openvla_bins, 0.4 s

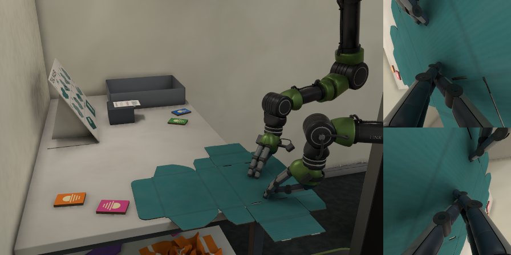R 213 150 1147, -42 86 -29, -41 -47 -79, 0, tips 0 26 141, 12 19 156, -12 24 157. L 242 197 1018, -61 63 48, 72 69 1, 0, tips 0 -23 142, 12 -18 157, -12 -18 156. Base. Camera 1375, 0 -93 -38

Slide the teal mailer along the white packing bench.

128 128 128 128 128 128 0 128 127 128 128 127 127 128 125 128 128 128 128 128 128 128 0 128 128 128 128 127 127 128 125 131 128 128 128
